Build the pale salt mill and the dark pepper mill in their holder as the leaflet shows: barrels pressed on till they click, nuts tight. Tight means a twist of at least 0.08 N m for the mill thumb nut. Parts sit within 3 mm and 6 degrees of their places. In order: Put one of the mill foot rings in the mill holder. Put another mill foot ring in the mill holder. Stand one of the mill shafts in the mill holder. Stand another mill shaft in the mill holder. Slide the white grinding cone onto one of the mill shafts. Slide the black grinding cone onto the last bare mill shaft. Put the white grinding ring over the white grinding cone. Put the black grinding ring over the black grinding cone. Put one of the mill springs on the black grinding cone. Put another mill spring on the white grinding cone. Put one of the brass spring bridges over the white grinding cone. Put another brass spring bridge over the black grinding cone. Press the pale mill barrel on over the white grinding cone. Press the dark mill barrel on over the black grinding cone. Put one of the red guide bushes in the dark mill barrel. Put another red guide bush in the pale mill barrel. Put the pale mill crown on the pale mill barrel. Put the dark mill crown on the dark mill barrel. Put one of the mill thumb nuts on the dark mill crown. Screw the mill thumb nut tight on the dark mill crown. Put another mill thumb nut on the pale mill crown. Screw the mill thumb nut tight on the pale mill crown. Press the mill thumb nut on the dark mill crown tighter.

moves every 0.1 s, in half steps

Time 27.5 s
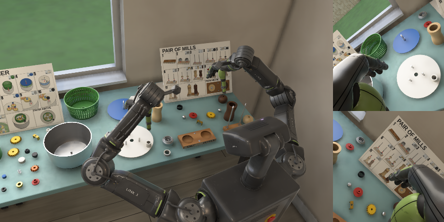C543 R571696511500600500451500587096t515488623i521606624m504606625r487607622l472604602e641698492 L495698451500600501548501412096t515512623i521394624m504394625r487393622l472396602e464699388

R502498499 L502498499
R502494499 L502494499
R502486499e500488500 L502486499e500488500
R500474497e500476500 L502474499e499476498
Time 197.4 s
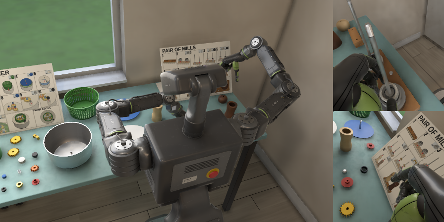C543 R592718555489597477408499540072t515488623i516606624m506544574r490540566l479539559e642691491 L548762490509590458402500479016t518475607i518433608m506455566r490458559l478460553e457712466

L499496498
L499500498
L499504498
L499508498
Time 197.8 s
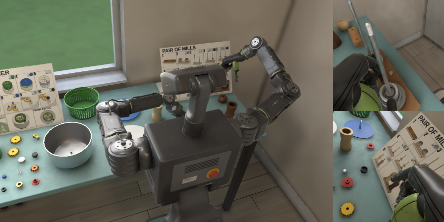C543 R592718555489597477408499540072t515488623i516606624m506544574r490540566l479539559e642691491 L548763490509590458402500479016t518475607i518433608m506455566r490458559l478460553e457712466

L499510498
L499496498i500505498
L500494497
Lm500500499
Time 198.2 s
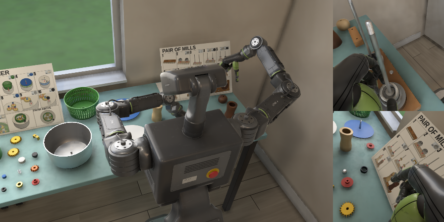C543 R592718555489597477408499540072t515488623i516606624m506544574r490540566l479539559e642691491 L548763490509590458402500479016t518475607i517433608m506455566r490458559l478460553e457712466

Lr500500499
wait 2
Li501504498
Lm500500501
Lr500500501
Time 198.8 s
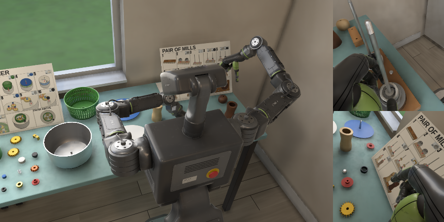C543 R592718555489597477408499540072t515488623i516606624m506544574r490540566l479539559e642691491 L548763490509590458402500479016t518475607i517433608m506455565r490458558l478460553e457712466

hold
hold
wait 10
L500496497
L500494497
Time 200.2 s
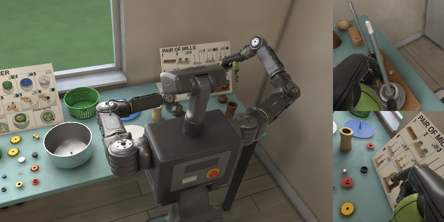C543 R592718555489597477408499540072t515488623i516606624m506544574r490540566l479539559e642691491 L548763490509590458402500479016t518475607i517433608m506455566r490458559l478460553e457712466

L500492497
hold
L500500497
L499504498
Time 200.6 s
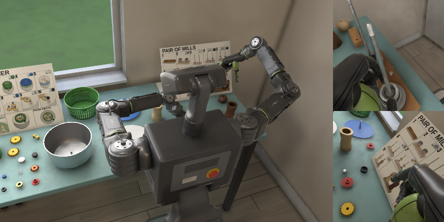C543 R592718555489597477408499540072t515488623i516606624m506544574r490540566l479539559e642691491 L548762490509590458402500479016t518475607i517433608m506455566r490458559l478460553e457712466

L499508498
L500510497t498499499
L499494498t498497498i500505498
Lr500500499
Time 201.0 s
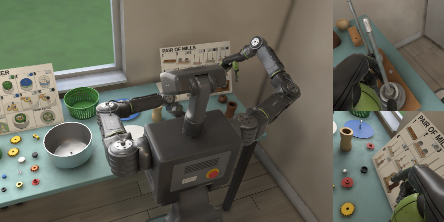C543 R592717555489597477408499540072t515488623i516606624m506544574r490540566l479539559e642691491 L548763490509590458402500479016t517476607i517433608m506455566r490458559l478460553e457712466

L500496497m500500499
Li501505498l500499499
hold
hold
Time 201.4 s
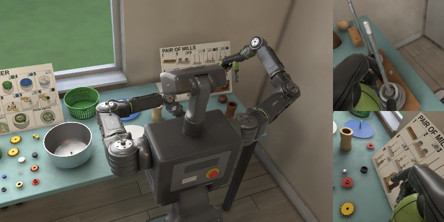C543 R592718555489597477408499540072t515488623i516606624m506544574r490540566l479539559e642691491 L548763490509590458402500479016t517475607i517433608m506455565r490458558l478459552e457712466

Lt500499499i501504499l501500500
Lm500500501r500500501l501501501
Lt500498499i501505498
Lt499498499r499500500
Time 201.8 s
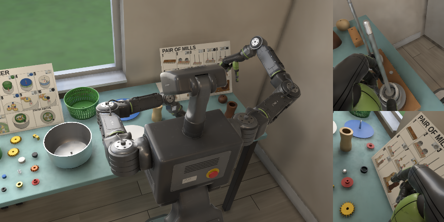C543 R592718555489597477408499540072t515488623i516606624m506544574r490540566l479539559e642691491 L548763490509590458402500479016t517476607i518433608m506455566r490458559l479460553e457712466

Li500504499
hold
Lr500500501
Li501504498
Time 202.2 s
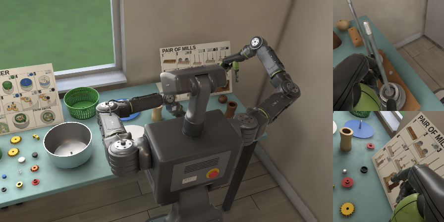C543 R592718555489597477408499540072t515488623i516606624m506544574r490540566l479539559e642691491 L548763490509590458402500479016t517476607i517433608m506455566r490458559l479460553e457712466

L499498498
hold
hold
L500496497
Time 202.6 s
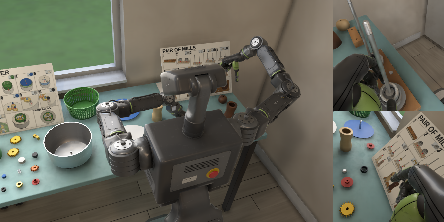C543 R592718555489597477408499540072t515488623i516606624m506544574r490540566l479539559e642691491 L548763490509590458402500479016t517476607i517433608m506455566r490458559l479460553e457712466

L500494497
L499494498
hold
L499500498
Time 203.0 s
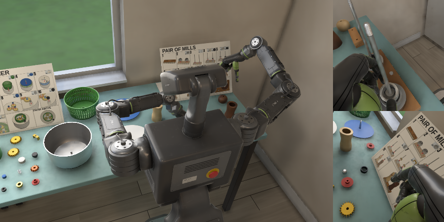C543 R592718555489597477408499540072t515488623i516606624m506544574r490540566l479539559e642691491 L548762490509590458402500479016t517476607i517433608m506455566r490458559l479460553e457712466

L499504498
L500508497
L500510497t500498498m500501501
L499498498t500497498
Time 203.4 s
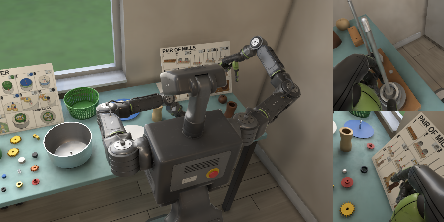C543 R592717555489597477408499540072t515488623i516606624m506544574r490540566l479539559e642691491 L548763490509590458402500479016t517476607i518433607m506456567r490458559l479460553e457713466

Li500505499m500500499r500500499
L500496497r500500498l500499499
Lt499497498m500499498r500499498
Li501505498l500499499
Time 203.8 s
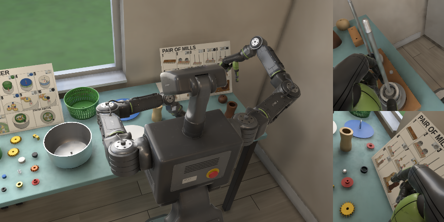C543 R592718555489597477408499540072t515488623i516606624m506544574r490540566l479539559e642691491 L548763490509590458402500479016t517476607i517433608m506455565r490458558l478459553e457713466

hold
Lt499498498i501504498m500500499
Lm500501500
Lt499498499m500501501r500501501l501501501
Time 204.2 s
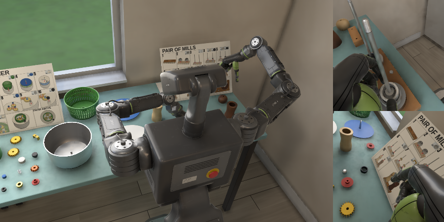C543 R592718555489597477408499540072t515488623i516606624m506544574r490540566l479539559e642691491 L548763490509590458402500479016t517476607i517433608m506456565r490457557l478459552e457713466

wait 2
Lm500500501r500500501
hold
Ll500500501
hold
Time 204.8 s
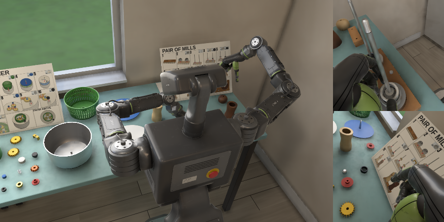C543 R592718555489597477408499540072t515488623i516606624m506544574r490540566l479539559e642691491 L548763490509590458402500479016t517476607i517433608m506456566r490458559l478460554e457713466

hold
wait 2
L500496497
L500494497t500497498r500500499l500500499
L500494497t500498498
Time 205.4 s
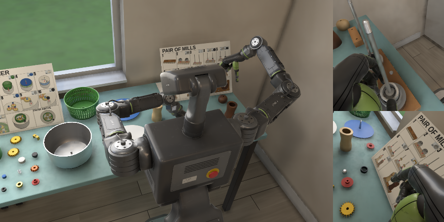C543 R592718555489597477408499540072t515488623i516606624m506544574r490540566l479539559e642691491 L548763490509590458402500479016t517476607i517433608m506456566r490458559l478460554e457713466

L502496499
L502502499l501500500
L500506497
L499498498t499496498i501505498m500499499
